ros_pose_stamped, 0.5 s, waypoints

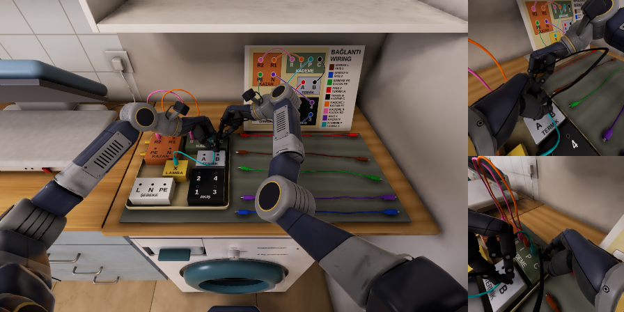R 652 36 971, -28 54 -80, 87 49 2, 0, tips 17 36 124, 17 57 125, 6 46 63, -10 43 56, -22 42 51. L 570 57 992, -20 -57 -80, -94 34 0, 1, tips 13 -35 125, 16 -56 127, 7 -45 62, -10 -43 56, -22 -42 51. Base. Head 0 48. Camera 111 1 1454, 67 0 -75, 0 -100 0
right_pose: {position: {x: 0.6524, y: 0.0363, z: 0.9706}, orientation: {x: -0.473, y: -0.821, z: -0.170, w: 0.270}}
right_gripper: {position: 0.0000}
right_thumb: {thumb_x: 0.0174, thumb_y: 0.0364, thumb_z: 0.1237}
right_index: {index_x: 0.0173, index_y: 0.0567, index_z: 0.1247}
right_middle: {middle_x: 0.0064, middle_y: 0.0455, middle_z: 0.0629}
right_ring: {ring_x: -0.0100, ring_y: 0.0435, ring_z: 0.0559}
right_little: {little_x: -0.0216, little_y: 0.0419, little_z: 0.0510}
left_pose: {position: {x: 0.5703, y: 0.0570, z: 0.9923}, orientation: {x: 0.546, y: -0.775, z: 0.184, w: 0.258}}
left_gripper: {position: 0.0009}
left_thumb: {thumb_x: 0.0130, thumb_y: -0.0347, thumb_z: 0.1252}
left_index: {index_x: 0.0158, index_y: -0.0562, index_z: 0.1268}
left_middle: {middle_x: 0.0066, middle_y: -0.0450, middle_z: 0.0623}
left_ring: {ring_x: -0.0099, ring_y: -0.0430, ring_z: 0.0557}
left_little: {little_x: -0.0218, little_y: -0.0420, little_z: 0.0510}
base: {forward: 0.0000, left: 0.0000, turn_left: 0.000}
head: {pan: 0.000, tilt: 0.839}

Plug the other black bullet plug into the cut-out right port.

right_pose: {position: {x: 0.6504, y: 0.0383, z: 0.9706}, orientation: {x: -0.473, y: -0.820, z: -0.168, w: 0.275}}
right_thumb: {thumb_x: 0.0183, thumb_y: 0.0638, thumb_z: 0.1110}
right_index: {index_x: 0.0212, index_y: 0.0293, index_z: 0.1103}
right_middle: {middle_x: 0.0063, middle_y: 0.0446, middle_z: 0.0630}
right_ring: {ring_x: -0.0105, ring_y: 0.0419, ring_z: 0.0564}
right_little: {little_x: -0.0212, little_y: 0.0419, little_z: 0.0513}
left_pose: {position: {x: 0.5709, y: 0.0569, z: 0.9923}, orientation: {x: 0.543, y: -0.780, z: 0.181, w: 0.254}}
left_gripper: {position: 0.0003}
left_thumb: {thumb_x: 0.0168, thumb_y: -0.0538, thumb_z: 0.1191}
left_index: {index_x: 0.0191, index_y: -0.0368, index_z: 0.1197}
left_middle: {middle_x: 0.0066, middle_y: -0.0452, middle_z: 0.0628}
left_ring: {ring_x: -0.0104, ring_y: -0.0427, ring_z: 0.0558}
left_little: {little_x: -0.0214, little_y: -0.0420, little_z: 0.0511}
base: {forward: -0.0001, left: 0.0000, turn_left: 0.000}
